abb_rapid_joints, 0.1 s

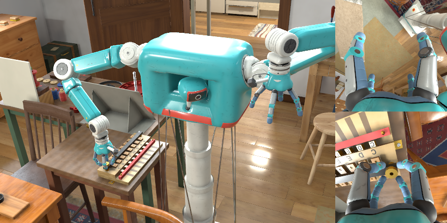R joints 34 77 -91 124 42 -52 131, 210 -372 79, -2 0 -100, 51 -86 -1, 37, tips 0 -25 123, 26 0 124, 0 25 123, -25 0 123. L joints 14 123 14 123 -48 94 -51, 269 379 559, 0 0 -100, 1 -100 0, 126, tips 0 73 123, 73 0 123, 0 -73 123, -73 0 123. Torso joints 631. Base. Camera 1318 573 1162, -76 -41 -50, -45 89 -6
T_ROB_R: MoveAbsJ [33.8,76.8,-90.9,123.7,42.5,-52.0,131.3], vmax, fine, tool0;
T_ROB_R: g_MoveTo 36.8;
T_ROB_R: Set_thumb [0.0,-25.2,122.7];
T_ROB_R: Set_index [25.7,0.0,123.6];
T_ROB_R: Set_middle [0.0,25.1,122.9];
T_ROB_R: Set_ring [-25.2,0.0,123.1];
T_ROB_L: MoveAbsJ [13.7,122.9,14.1,122.6,-47.7,93.6,-51.2], vmax, fine, tool0;
T_ROB_L: g_MoveTo 126.1;
T_ROB_L: Set_thumb [0.0,72.7,123.1];
T_ROB_L: Set_index [72.8,0.0,123.1];
T_ROB_L: Set_middle [0.0,-72.8,123.1];
T_ROB_L: Set_ring [-72.8,0.0,123.1];
Set_torso [630.9];
Set_base [0.0,0.0,0.0];

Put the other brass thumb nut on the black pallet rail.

T_ROB_R: MoveAbsJ [35.1,80.2,-89.9,128.1,44.4,-53.7,131.0], vmax, fine, tool0;
T_ROB_R: g_MoveTo 37.0;
T_ROB_R: Set_thumb [0.0,-25.3,122.7];
T_ROB_R: Set_index [25.8,0.0,123.6];
T_ROB_R: Set_middle [0.0,25.2,122.8];
T_ROB_R: Set_ring [-24.7,0.0,123.0];
T_ROB_L: MoveAbsJ [13.9,122.7,14.1,122.7,-47.8,93.7,-51.1], vmax, fine, tool0;
Set_base [0.2,-0.1,0.0];
